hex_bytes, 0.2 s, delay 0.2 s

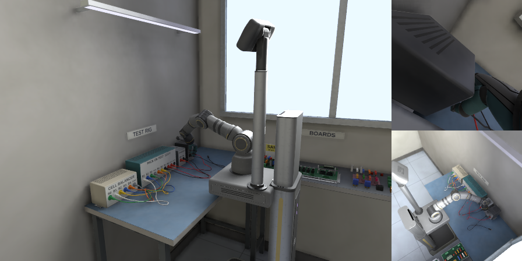R -35 572 1744, -9 100 1, 66 5 75, 3, tips 5 31 103, 18 45 105, 8 48 107. Base. Camera 625, 0 22 98, 100 2 0

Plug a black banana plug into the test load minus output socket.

80E82E7F0800800800FFF800800800800800800800800800800800800
